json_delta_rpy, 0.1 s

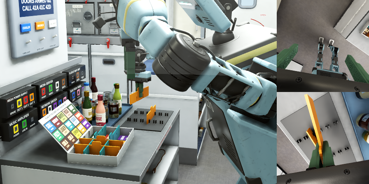R 297 -650 149, -1 0 -100, 83 -56 0, 3. L 401 163 435, 0 0 -100, 0 -100 0, 110. Base. Camera 471 1219 639, -9 -97 -25, -100 9 0

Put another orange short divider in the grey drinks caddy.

{"right": {"position": {"x": 9.6, "y": 16.0, "z": -0.1}, "rotation": {"roll": 0.0, "pitch": -0.2, "yaw": -3.9}, "grip": 0.00}}
